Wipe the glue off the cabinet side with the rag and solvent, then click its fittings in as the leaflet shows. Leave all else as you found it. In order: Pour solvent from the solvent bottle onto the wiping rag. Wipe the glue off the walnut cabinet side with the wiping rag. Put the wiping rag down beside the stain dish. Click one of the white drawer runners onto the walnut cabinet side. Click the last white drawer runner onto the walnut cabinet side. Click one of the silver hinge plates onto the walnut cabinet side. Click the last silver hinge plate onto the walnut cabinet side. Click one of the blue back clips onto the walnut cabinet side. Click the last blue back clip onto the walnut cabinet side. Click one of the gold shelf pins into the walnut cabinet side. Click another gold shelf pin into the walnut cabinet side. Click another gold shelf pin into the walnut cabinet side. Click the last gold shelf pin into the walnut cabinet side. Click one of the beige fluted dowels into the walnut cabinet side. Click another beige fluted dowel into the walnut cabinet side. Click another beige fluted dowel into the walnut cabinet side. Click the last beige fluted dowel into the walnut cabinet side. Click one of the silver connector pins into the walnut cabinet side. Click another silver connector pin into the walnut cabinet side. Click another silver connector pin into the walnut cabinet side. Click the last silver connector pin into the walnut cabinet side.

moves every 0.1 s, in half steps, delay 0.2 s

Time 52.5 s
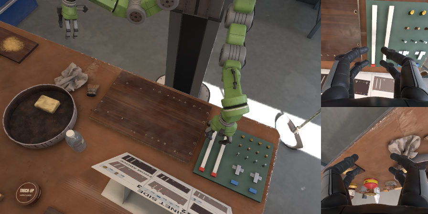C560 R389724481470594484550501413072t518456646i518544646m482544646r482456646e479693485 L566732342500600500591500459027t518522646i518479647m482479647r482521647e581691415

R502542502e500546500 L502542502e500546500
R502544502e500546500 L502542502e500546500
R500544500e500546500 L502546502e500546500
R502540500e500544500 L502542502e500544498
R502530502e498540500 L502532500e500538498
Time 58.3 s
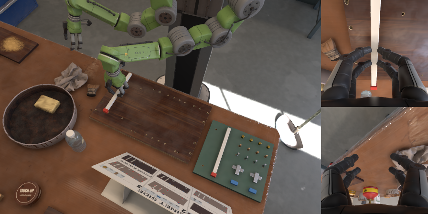C560 R389743481470594484550501413072t518456646i518544646m482544646r482456646e479715485 L456749408501600500590499457009t518512646i518487646m482487646r482513646e528689433

L504512498e500508498
Le500504498
hold
hold
hold
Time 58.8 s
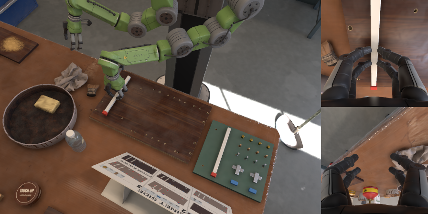C560 R389743481470594484550501413072t518456646i518544646m482544646r482456646e479714485 L454755408500600500590500457009t518512646i518487646m482487646r482513646e527691434

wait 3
L504500500502502500500
L506504501
L504504500
L504504502
L502504502
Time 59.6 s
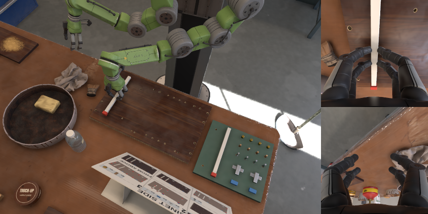C560 R389743481470594484550501413072t518456646i518544646m482544646r482456646e479714485 L454755408500600501590500457009t518512646i518487646m482487646r482513646e528691433

L502504502
L502504502
L504506502500500500500
hold
hold
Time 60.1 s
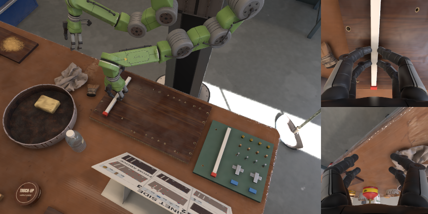C560 R389743481470594484550501413072t518456646i518544646m482544646r482456646e479714485 L454757408500600501590500456009t518512646i518487646m482487646r482513646e528692433

L504500502
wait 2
L502502502
L502506502
L504510502
L506514503
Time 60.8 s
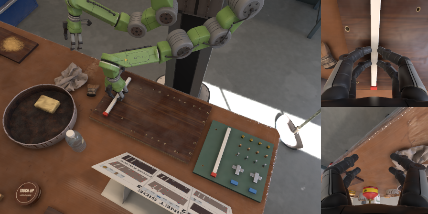C560 R389743481470594484550501413072t518456646i518544646m482544646r482456646e479714485 L455758408500600501590500456009t518512646i518487646m482487646r482513646e528692433

L508520503
L508526503
L508526503
hold
L508518503
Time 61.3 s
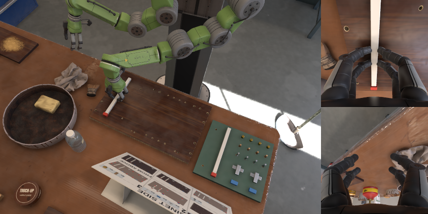C560 R389743481470594484550501413072t518456646i518544646m482544646r482456646e479714485 L454759408499600500590501456009t518512645i518487645m482487645r482513645e528693433

L506512503
L506506503
L504502502
L504502502
hold
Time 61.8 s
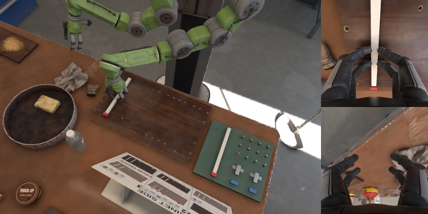C560 R389743481470594484550501413072t518456646i518544646m482544646r482456646e479714485 L454759408500600501590500456009t518512645i518487646m482487645r482513645e527693433

hold
L504500502t500481491i500528486m500527486r500472486
L502498502t500493497i500510496m500510496r500490496
Lt500501500i500499500m500499500r500501500
Lt500501500
Lt500501500i500499500m500499500r500501500
Lt500502500i500498500m500498500r500501500
Lt500505500i500495500m500495500r500505500
L504494500t500506500i500494500m500494500r500506500
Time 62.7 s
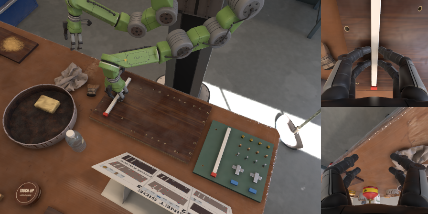C560 R389743481470594484550501413072t518456646i518544646m482544646r482456646e479714485 L454759408500600501590500456014t518515646i518485646m482485646r482515646e527692433

L504476500r500507500
L508456497r500503500
L529444487
L555446473
L581464458
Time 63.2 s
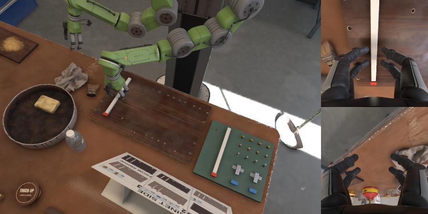C560 R389743481470594484550501413072t518456646i518544646m482544646r482456646e479714485 L455754408500600501590500456026t518521646i518479646m482479646r482522646e528691433

L598486448e565526491
L606500443e567530489
L607500441e565526491
L607498441500498498500e563520492
L606500443
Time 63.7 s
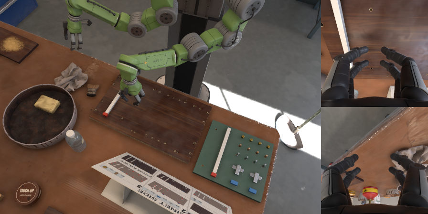C560 R389743481470594484550501413072t518456646i518544646m482544646r482456646e479714485 L477747395499600501590501456027t518522646i518479646m482479646r482522646e543695431

L608500443
L606500443
L607500441
L607500441
L609500441
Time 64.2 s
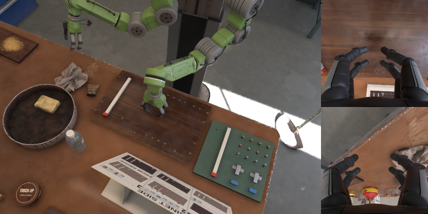C560 R389743481470594484550501413072t518456646i518544646m482544646r482456646e479713485 L503747380499600501590501457027t518522646i518479646m482479646r482522646e559700430

L606498443498498498500
L606498443e533510487
Re498502500 L606498443e532512483
Re500498500 L606500443e530510479
Re502494500 L604498442e529506477
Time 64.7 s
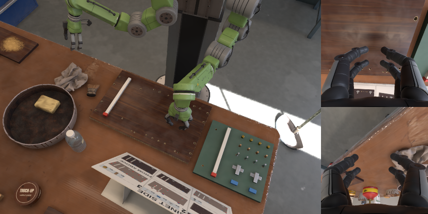C560 R389743481470594484550501413072t518456646i518544646m482544646r482456646e479714485 L530746364500600500591501458027t518522646i518479646m482479646r482522646e570702428

L606498443
L606498443
L604498444
L602498444498498500500
L596502447
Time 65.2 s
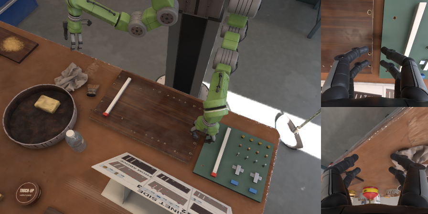C560 R389743481470594484550501413072t518456646i518544646m482544646r482456646e479713485 L557746349500600501591501458027t518522646i518479646m482479646r482522646e578703421

L583508456
L557516470
L532520483
L513516495
hold
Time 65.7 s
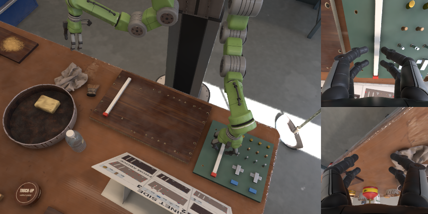C560 R389743481470594484550501413072t518456646i518544646m482544646r482456646e479713485 L576748338499600501591501458027t518522646i518479646m482479646r482522646e584703412

L500500502
hold
hold
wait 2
L500500502
hold
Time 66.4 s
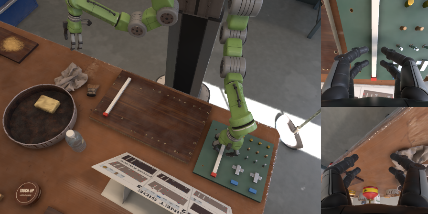C560 R389743481470594484550501413072t518456646i518544646m482544646r482456646e479713485 L578750337500600500591500458027t518522646i518479646m482479646r482522646e585704412

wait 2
L500516502
L500534502
L502540502
L502532502
L502518502
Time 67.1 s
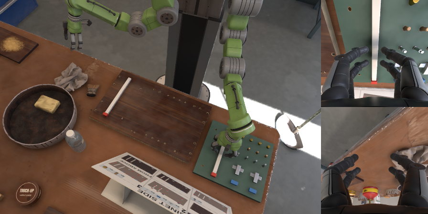C560 R389743481470594484550501413072t518456646i518544646m482544646r482456646e479713485 L577755337500600500591500459027t518522646i518479646m482479646r482522646e585706412

hold
hold
hold
Lt500496500i500504500m500504500r500496500
hold
Lt500496500i500504500
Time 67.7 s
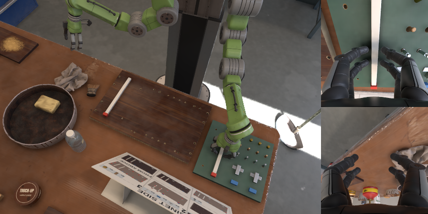C560 R389743481470594484550501413072t518456646i518544646m482544646r482456646e479713485 L578758337500600500591500458027t518521646i518479646m482479646r482522646e585708413

Lt500496500i500504500m500504500r500496500
Lt500496500i500504500m500504500r500496500
Lt500496500i500504500
Lt500496500i500504500m500504500r500496500
Lt500501500i500499500m500499500r500496500
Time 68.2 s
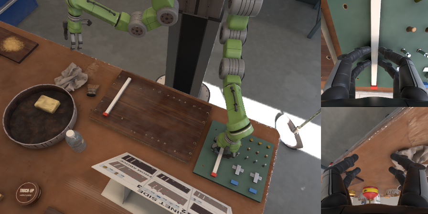C560 R389743481470594484550501413072t518456646i518544646m482544646r482456646e479713485 L577758337500600500591500458014t518515646i518485646m482485646r482516646e585708413

Lt500496498i500507497m500506498r500494498
Lt500485494i500522490m500520491r500481491
Lt500476488i500534481m500533481r500469482
Lt500474486i500536478m500536478r500466479
L500488502t500475486m500534479
L500468502i500535479
L491448507
